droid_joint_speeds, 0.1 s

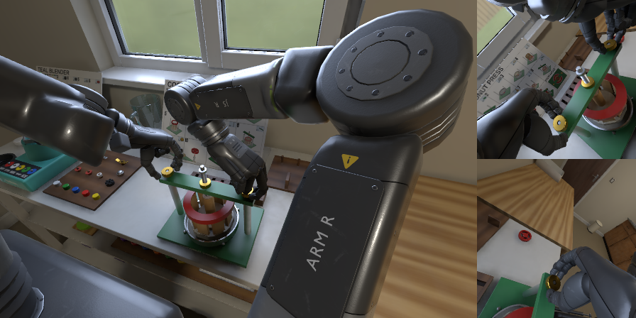R joints 149 13 -116 102 -54 108 -7, 425 -111 928, 0 -1 -100, -18 -98 0, 22, tips 14 28 124, 23 65 125, 6 65 126, -10 41 57, -22 41 51. L joints 168 39 -130 133 96 -46 62, 421 100 928, 0 0 -100, -90 43 0, 33, tips 15 -23 124, 24 -71 125, 6 -71 125, -10 -40 66, -22 -39 59. Torso joints 128. Base. Camera 113 -221 1288, 71 29 -64, 35 -94 -4

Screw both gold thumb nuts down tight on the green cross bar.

[-0.09, -0.07, -0.38, -0.53, 0.85, -0.04, 1.19, 0.92, 0.000, 0.000, 0.000, 0.000, 0.000, 0.000, 0.000, 0.000, 0.000, 0.000, 0.000, 0.000, 0.000, 0.000, 0.000, -0.51, -0.43, 0.72, -0.04, -0.27, -1.46, 2.17, 0.66, 0.000, 0.000, 0.000, 0.000, 0.000, 0.000, 0.000, 0.000, 0.000, 0.000, 0.000, 0.000, 0.000, 0.000, 0.000, 0.012, 0.000, 0.000, 0.00]
